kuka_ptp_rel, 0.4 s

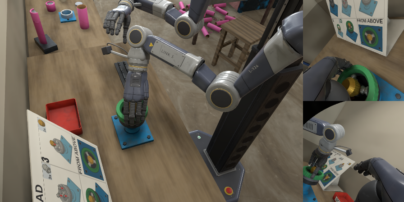R joints 46 15 11 74 82 -115 -86, 390 -292 213, 31 69 -65, 43 51 74, 96, tips 15 -12 123, 21 106 124, 4 106 125, -13 107 122, -28 104 102. L joints -36 31 -18 66 -25 -111 112, 431 -10 121, 0 -1 -100, -39 -92 1, 96, tips 14 11 123, 21 -108 123, 4 -107 124, -13 -103 122, -28 -101 104. Torso joints 728. Base. Camera 578 496 761, -26 -61 -75, -94 33 6

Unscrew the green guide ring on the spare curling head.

R: PTP_REL {A1 -0.01, A2 -0.13, A3 0.04, A4 0.42, A5 0.15, A6 -0.07, A7 0.28}
L: PTP_REL {A1 -6.19, A2 4.33, A3 12.98, A4 -7.30, A5 -3.56, A6 -2.82, A7 9.02}
L: GRIP(88.1)
L: SET_thumb({thumb_x 0.5, thumb_y 1.0, thumb_z -0.1})
L: SET_ring({ring_x 0.2, ring_y 1.2, ring_z 0.2})
SET_torso({t1 -1.1})
